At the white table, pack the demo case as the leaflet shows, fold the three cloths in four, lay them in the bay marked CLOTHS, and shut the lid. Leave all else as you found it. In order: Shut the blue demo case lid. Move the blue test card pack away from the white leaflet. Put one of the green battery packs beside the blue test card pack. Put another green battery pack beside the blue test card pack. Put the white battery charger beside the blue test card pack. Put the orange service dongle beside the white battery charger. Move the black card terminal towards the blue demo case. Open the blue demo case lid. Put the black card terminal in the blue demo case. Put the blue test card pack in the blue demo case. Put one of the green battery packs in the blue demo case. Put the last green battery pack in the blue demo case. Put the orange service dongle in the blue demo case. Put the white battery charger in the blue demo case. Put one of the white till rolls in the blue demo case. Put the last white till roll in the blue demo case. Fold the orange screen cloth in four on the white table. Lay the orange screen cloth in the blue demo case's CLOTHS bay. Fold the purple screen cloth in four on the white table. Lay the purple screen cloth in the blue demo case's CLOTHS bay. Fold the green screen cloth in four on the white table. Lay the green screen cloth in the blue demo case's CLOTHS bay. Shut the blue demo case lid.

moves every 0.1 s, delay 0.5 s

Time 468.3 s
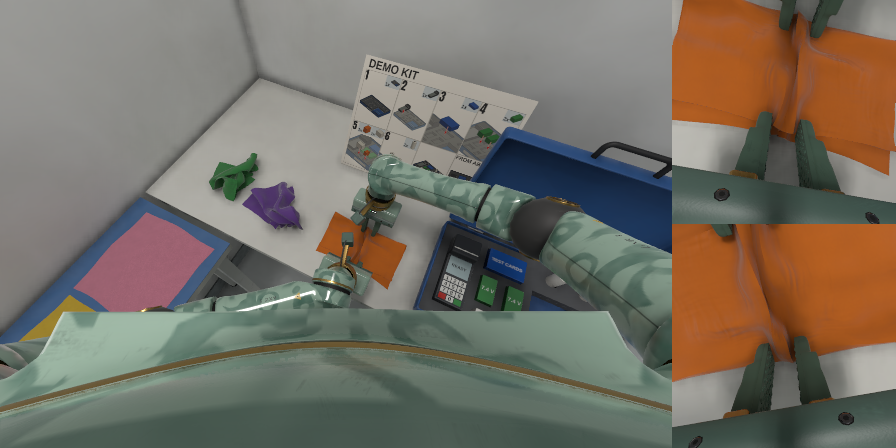C563 R523667327492599485412500547020e577586290 L514665305528582551588499453023e430609257 E500563

R502502499500500500500
R502502500500500500493 L499502500500500500494
R501502500500500499493 L499502500500500500494
R502503499500500499500
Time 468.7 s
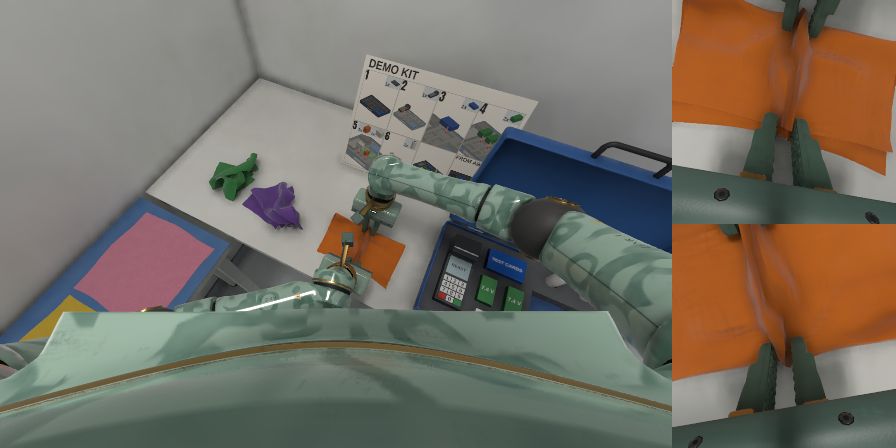C563 R523667327492598485412500547015e577586290 L514665305527582551588500453015e430609257 E500563

L499502500499500501500
hold
L499502500500500501490
hold
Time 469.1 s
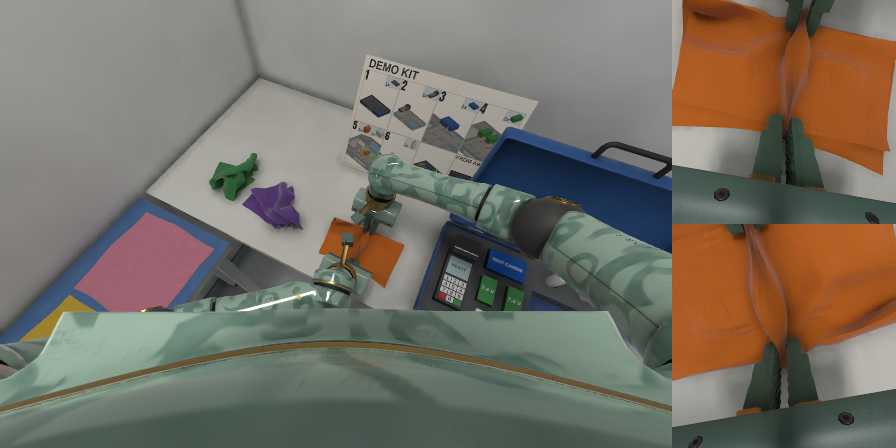C563 R523667327491598485412499547008e578586290 L514665305528581551588500453006e430609257 E500563

L499502500
hold
hold
hold
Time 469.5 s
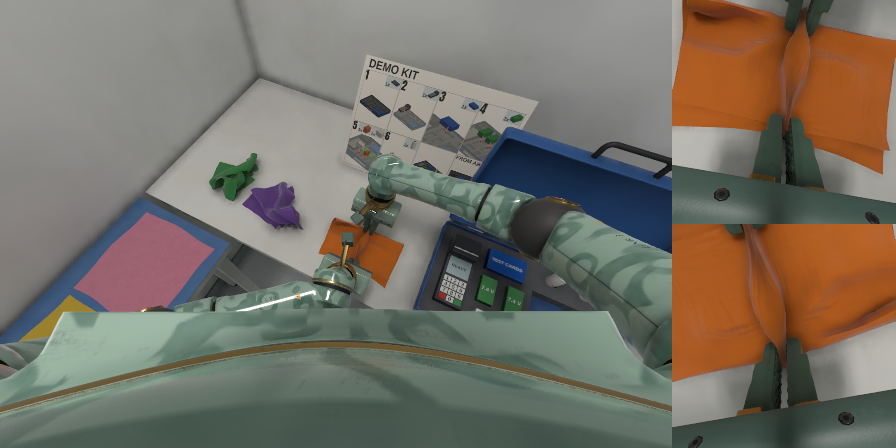C563 R523667327491598485412499547007e578586290 L514665305527582551588500453005e430609257 E500563

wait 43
R503501499 L499501500e499499504
R503499499 L499498500
R502495500 L499494500
R501491500500500500495 L499491500
R500489500 L499489499
R500488500 L500488499
R501488501 L500488500
